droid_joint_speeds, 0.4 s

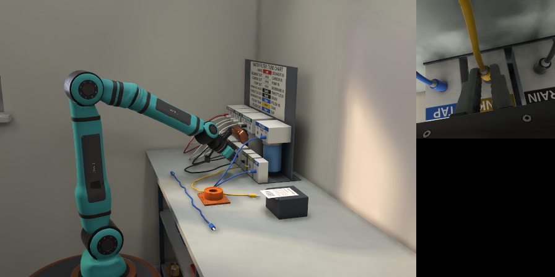R joints -11 -8 126 -34 20 42, 682 80 56, 71 -5 -70, 6 100 -1, 13. Camera -33 -1621 623, 30 92 -24, 95 -31 0

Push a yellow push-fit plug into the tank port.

[0.02, 0.05, -0.05, 0.02, -0.01, -0.03, 1.00]
